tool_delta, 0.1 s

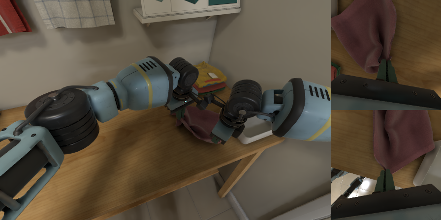R 175 450 311, -7 99 13, 60 -6 79, 2. L 58 448 419, 4 99 12, -85 10 -52, 3. Base. Head 0 45. Camera 521, 0 71 71, 100 0 0

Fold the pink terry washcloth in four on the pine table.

R500500498500500500499 L500501499500500500498 B500500500
